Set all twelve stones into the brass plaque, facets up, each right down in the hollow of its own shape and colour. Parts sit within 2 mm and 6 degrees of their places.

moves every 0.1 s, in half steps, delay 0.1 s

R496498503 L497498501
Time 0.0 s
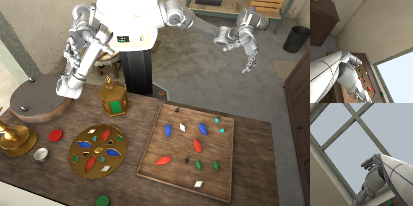C551 R452584370572513432437472428103t509490633i525612635m507613635r489613631e391661409 L583620410424519438435465568103t509510633i525388635m506387635r489387631e604662522

Li499500500m500502500
Li497500500m499521498r500511501
R499498502 Li494500500m499547484r499545493
Li493500500m500559458r499564468
Lm501543454r500555443
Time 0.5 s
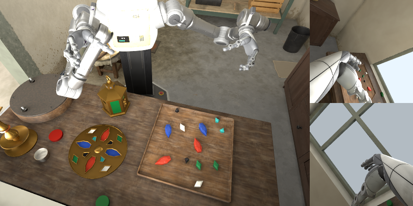C551 R452584370572513432437472428103t509490633i525612635m507613635r489613631e391661409 L583620410424519438436464568083t509510633i519388635m505434619r488431623e604662522

Li497500500m501519466r501526448
Lm501504486r501505471
Lm500501493r501500492
Lm500500495r501500498
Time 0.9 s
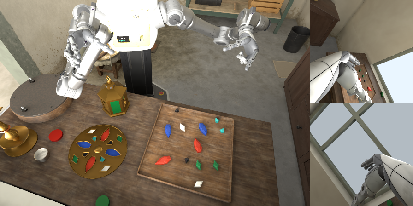C551 R452584370572513432437472428103t509490633i525612635m507613635r489613631e391661409 L583620410424519438435464568073t509510633i516388634m507453584r489457572e604662522

R496496503 L498494504
R496484503e499488502 L498482504e501486498
R496470503e499472502 L498468504e500470500
R498456504e500460500 L496454503e501458498
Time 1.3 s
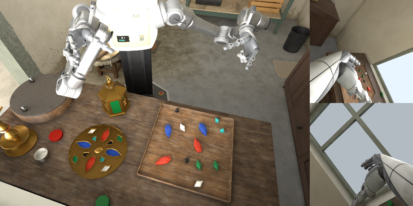C551 R452581370572513432437472428103t509490633i525612635m507613635r489613631e391658409 L584617410424519438436464568073t509510633i516388634m506453581r490457571e605659522

R498448504e504452496 L496446503e504452496
R499446502e504450496 L497446501e505450494
R497452501e501456498 L499452502e502454496
R496456503e499460502 L499456502e499458497
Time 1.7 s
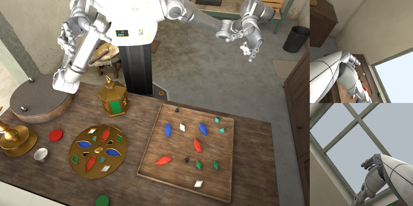C551 R452570370572513432437472428103t509490633i525612635m507613635r489613631e392648408 L584607410424519438435464568073t509510633i516388634m506453581r490457571e605649521

R496454503e500458500 L496454503e499456497
R496454503e500458500 L496454503e501456498
R496456503e500460500 L496456503e501458498
R496460503e499462502 L499458502e499460497
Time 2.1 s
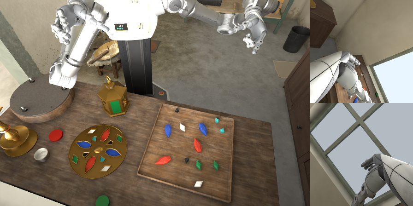C551 R452561370572513432437472428103t509490633i525612635m507613635r489613631e392639408 L583598410424519438435464568073t509510633i516388634m506453581r490457571e605640521

R498458504e499460502 L499456502e499458497
R498456504e499458502 L498456504e498458499
R496458503e498460504 L496458503e498458499
R496468503e496470509 L496466503e495466502
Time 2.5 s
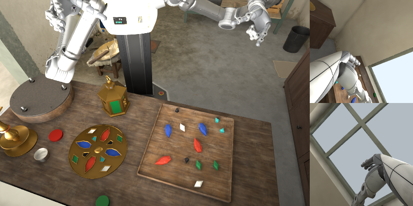C551 R452553370572513432437472428103t509490633i525612635m507613635r489613631e391630408 L584589410424519438436464568073t509510633i516388634m506453581r490457571e605632521

R497482501e496484507 L497480501e496480500
hold
hold
hold
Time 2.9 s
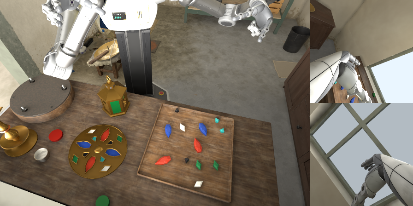C551 R452551370572513432437472428103t509490633i525612635m507613635r489613631e391628409 L584587410424519438436464568073t509510633i516388634m506453581r490457571e604629522

hold
hold
hold
B500502497
B502507485
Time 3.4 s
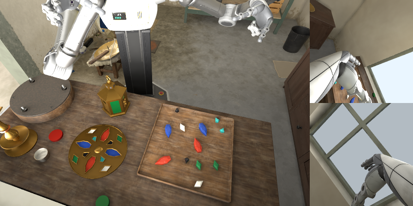C551 R452551370572513432436472428103t509490633i525612635m507613635r489613631e391628409 L583587409424519438436465568073t509510633i516388634m506453581r490457571e604629521

B504515468
B506524452
B507530440
B509533432
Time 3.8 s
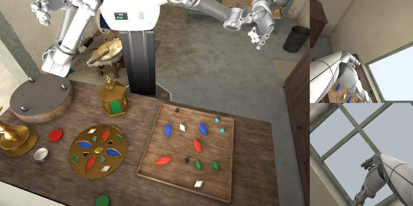C551 R442551370563513423428472436103t509490633i525612635m507613635r489613631e387628417 L578587393417519448444464575073t509510633i516388634m506453581r490457571e612629502

B510533431
R494498504 B509531436
L494496504 B507526445
B505519459
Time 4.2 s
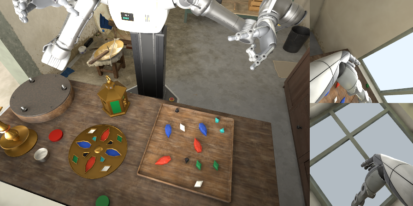C551 R428551372548513413418472451103t509490633i525612635m507613635r489613631e382628429 L566588370409519464459464584073t509510633i516388634m506453581r490457571e619629471

B503511477
hold
hold
hold
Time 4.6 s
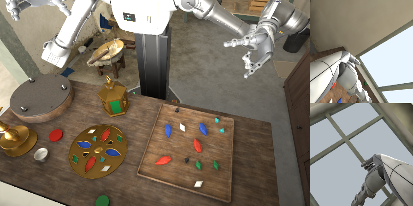C551 R425551374544513411416472454103t509490633i525612635m507613635r489613631e381628432 L562587366407519468463465586073t509510633i516388634m506453581r490457571e620629464

hold
hold
hold
hold
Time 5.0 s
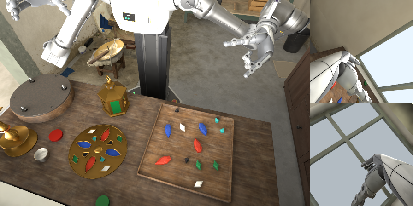C551 R425551374544513411416472454103t509490633i525612635m507613635r489613631e381628432 L562587366407519467463464586073t509510633i516388634m506453581r490457571e620629464

hold
hold
hold
hold
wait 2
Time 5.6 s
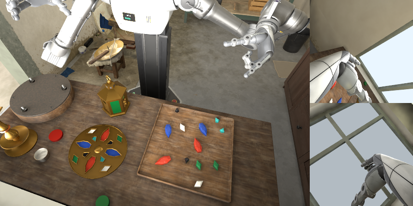C551 R425551374544513411416472454103t509490633i525612635m507613635r489613631e381628432 L562587366407519467463464586073t509510633i516388634m506453581r490457571e620629464

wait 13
L501494516507500508500t501497501i500505501
L502490528515500519500t501494501i500508501
L499484547527502531500t502491501i500510501
L494482562540504540500t502490500i500510500
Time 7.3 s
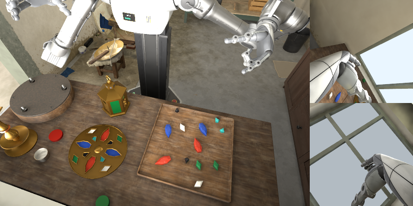C551 R425551374544513411416472454103t509490633i525612635m507613635r489613631e381628432 L563585371405510469468451581063t510504634i516396635m506453581r490457571e620629467

L477484571554506548500t502490500i500510500
L460492571564510550500t502491500i500511500
L440502562571514547500t502491500i500511500
L425512552576518540500t502490500i500511500
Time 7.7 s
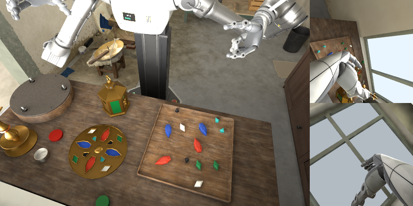C551 R425551374544513411416472454103t509490633i525612635m507613635r489613631e381628432 L555583385404490474495415552045t512492634i516409635m506453581r490457571e623626471

L413520539581518534500t502490500i500511500
L408530532584518529500t502490500i500505500
L406540522585514523500t502491500i500505500e514450460
L406546513583508517500t500499499i500505499m500500499
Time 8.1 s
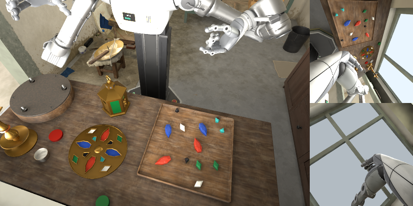C551 R425551374544513411416472454103t509490633i525612635m507613635r489613631e381628432 L537589391405483476519402496028t513480634i517419636m506453580r490457571e625618465

L408556505586500512500t500488498i501518497m500500497r500499498
L410564497588492508500t500502500i500501500m500499500r499500500
L419574488587482506500t500499501m500500501
L429582480586474503500r500500501
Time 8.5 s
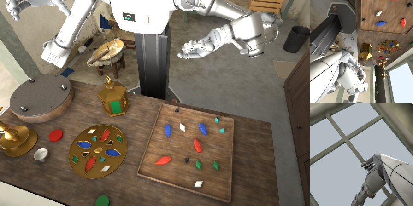C551 R425551374544513411416472454103t509490633i525612635m507613635r489613631e381628432 L519602389407494463528423442023t514478634i517424635m507453579r489457571e626609454

L446588473582466501500
L461594467579458499500
L480600461573448497500
L496602455569442497500
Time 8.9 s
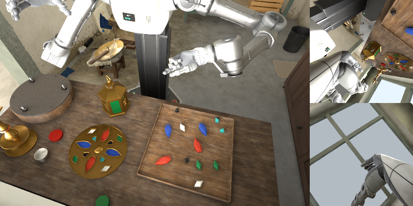C551 R425551374544513411416472454103t509490633i525612635m507613635r489613631e381628432 L511623381421521442549464421024t514478634i517422635m507453580r489456571e624606447

L516606450564436498500
L531606446558430500500
L548602448549428500500
L563596451542428501500
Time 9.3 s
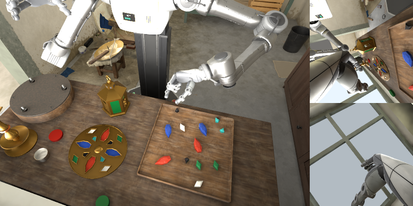C551 R425551374544513411416472454103t509490633i525612635m507613635r489613631e381628432 L518646369453549426582494444024t514478634i517422635m507453580r490456571e625605446

L576588455534430504500
L586580458528430503500
L589570466520436501500
L582556474513444500500
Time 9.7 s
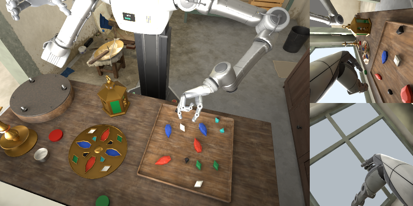C551 R425551374544513411416472454103t509490633i525612635m507613635r489613631e381628432 L536663360488564424599505488024t514478634i517422635m507453580r490456571e626601448

L559536485507460499500
L535518493503478499500
L514506498500490500500
hold
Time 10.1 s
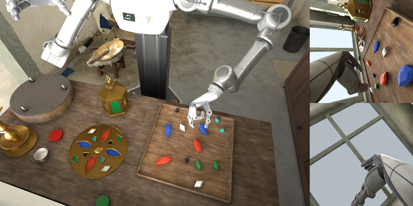C551 R425551374544513411416472454103t509490633i525612635m507613635r489613631e381628432 L545669357502567426600505507024t514478634i517422635m507453580r490456571e626600449

hold
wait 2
L498496504
L498494504
hold
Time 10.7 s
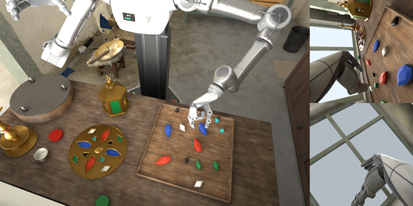C551 R425551374544513411416472454103t509490633i525612635m507613635r489613631e381628432 L545669358502567426600505508024t514478634i517422635m507453580r490456571e627599449

hold
L498498504
hold
L500504500
L501514494503500499500
L500540482511500501500
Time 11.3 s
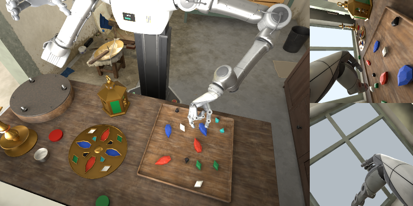C551 R425551374544513411416472454103t509490633i525612635m507613635r489613631e381628432 L545669357502567426600505508024t514478634i517422635m507453580r490456571e626600448

L502570470520502501500
L501582467522502500500
L502572474522500500500
L500546487518500500500
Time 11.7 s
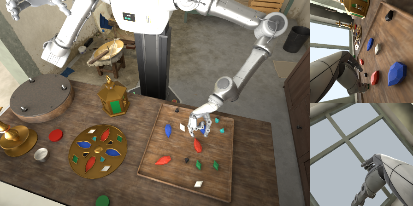C551 R425551374544513411416472454103t509490633i525612635m507613635r489613631e381628432 L546684351501576435600505507024t514478634i517422635m507453580r490456571e621607440

L499520497
L501502503503500499500
hold
L499496502
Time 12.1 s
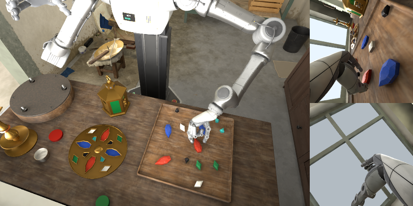C551 R425551374544513411416472454103t509490633i525612635m507613635r489613631e381628432 L546689350501580440600504508024t514478634i517422635m507453580r490456571e620607437

L497500496
L495504488500498500500
L494510486
L495514488
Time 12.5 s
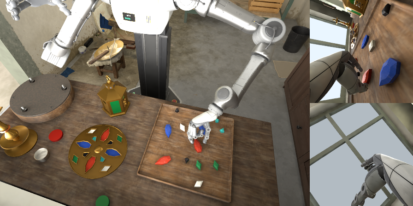C551 R425551374544513411416472454103t509490633i525612635m507613635r489613631e381628432 L545690349502580440600504508024t514478634i517422635m507453580r490456571e619609435

L496514494t501495500i500503500
L498508499t501494500i499504500
L501504503t501494500i499504500
Lt501495500i500505500
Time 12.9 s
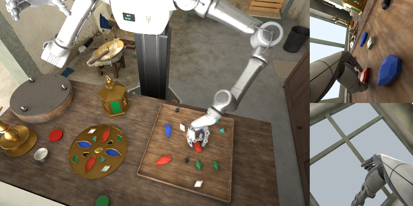C551 R425551374544513411416472454103t509490633i525612635m507613635r489613631e381628432 L545693347502580440600504508018t515473634i516424635m507453580r490456571e618611435

Lt501496500i500505500
Li500505500
Lt500495499i500505499
Lt501489497i502510497m500500497r500500497
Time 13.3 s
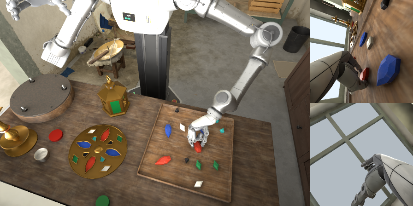C551 R425551374544513411416472454103t509490633i525612635m507613635r489613631e381628432 L545693347502580440600504508014t515471635i516427636m507453580r490456571e618611435

Lt501484495i502515495
L499492502t501485496m500500496r500500497
L499482502t501484496i501515496m500500497r500500497
L489474504497502501500t501484495i502515496m500500497r500500497
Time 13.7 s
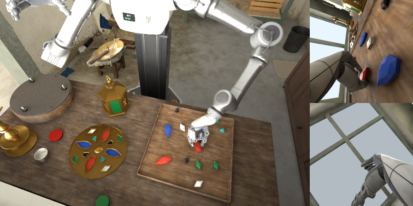C551 R425551374544513411416472454103t509490633i525612635m507613635r489613631e381628432 L545692347502580440600504508012t515470634i516428635m507453576r490456568e618610435

L477468506496504500500t501483495m500500497r500500497
L454466511494506499500t501484495m500500497r500500497
L430466514489508499500t501484496m500500497r500499497
L407472516484510501500t501484496m500500497r500499497
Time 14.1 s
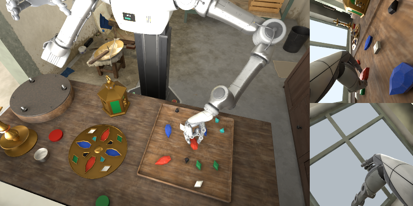C551 R425551374544513411416472454103t509490633i525612635m507613635r489613631e381628432 L536685349499577436600504504012t515469634i516428635m507453572r490456564e618606431

L394478518482512500500t501484496m500500497
L389486520484514501500t501484496m500499497r500499498
L386490521484516501500t501484495
L385494520488516501500t501484495m500499499r499499499e445520436
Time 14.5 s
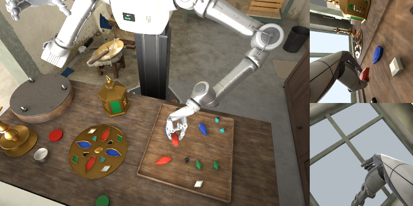C551 R425551374544513411416472454103t509490633i525612635m507613635r489613631e381628432 L514682352493569428600505494012t515469634i516428635m507452568r489455561e610608421

L385496518495514502500t501484495m500499499r499499499e438510428
L385496518499514502500t501484496
L387498519500514500500t501484496
L388498518500516500500t501484496
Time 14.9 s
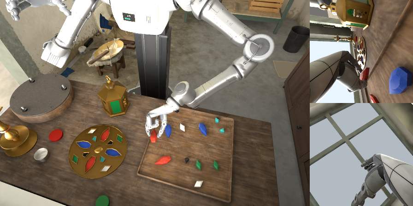C551 R425551374544513411416472454103t509490633i525612635m507613635r489613631e381627431 L490682355485567427599505484013t515469634i516428635m507451568r489454560e597610406

L388498518500516500500t501484495
L388500518503514499500t501484495
L385502518505514498500t501484495e403500440
L386508517508514497500t501484496e396494443
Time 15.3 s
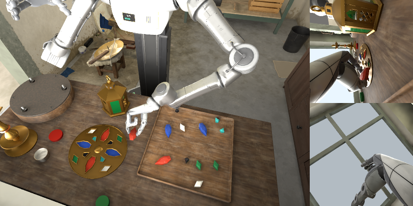C551 R425551374544513411416472454103t509490633i525612635m507613635r489613631e381627431 L466683358478568430596505474013t515469634i516428635m507451568r489454560e579612394

L386510517513514497500t501484496
L392514515516512495500t501484496
L401516515516512495500t501484495
L421512510514510494500t501484495
